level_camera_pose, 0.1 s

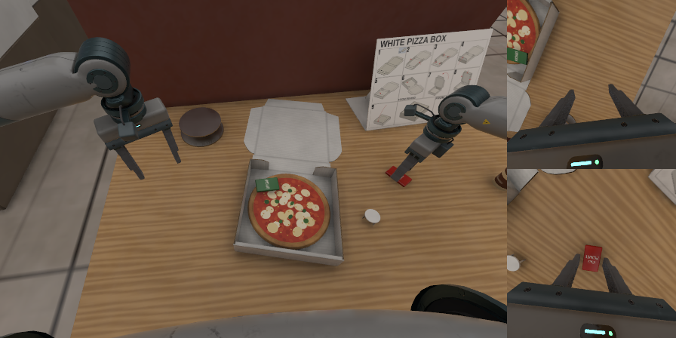R 466 597 414, 0 100 0, 80 0 60, 56. L -237 466 343, 0 100 -1, -85 0 -53, 83. Base. Head -6 54. Camera 628, 0 82 58, 100 0 0
R617649353500600500580500560056 L441617336500600499415500447083 B500500500 E500500

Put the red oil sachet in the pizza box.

R617654353499600500580501560056
